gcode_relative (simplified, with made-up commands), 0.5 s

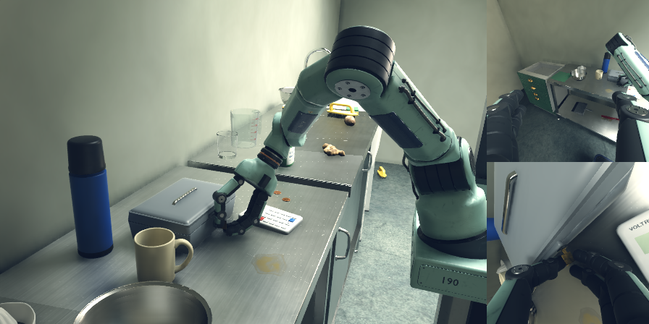R 223 -687 35, 48 -40 -78, -50 60 -62, 7, tips 0 -14 175, 15 18 177, -15 14 177. L 391 86 432, 46 -81 -36, -87 -49 1, 152, tips 0 92 177, 15 -91 178, -15 -91 178. Camera 1079 -314 516, -88 -34 -33, -37 93 2

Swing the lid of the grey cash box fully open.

T1 G91 G1 X0.2 Y12.5 Z21.4 A1.8 B4.9 C-7.1 S33.7
T1 M100 (thumb) 0.0 -11.3 0.4
T1 M100 (index) 0.0 0.1 -0.5
T1 M100 (middle) 0.0 5.4 0.9
T2 G91 G1 X0.0 Y0.2 Z0.0
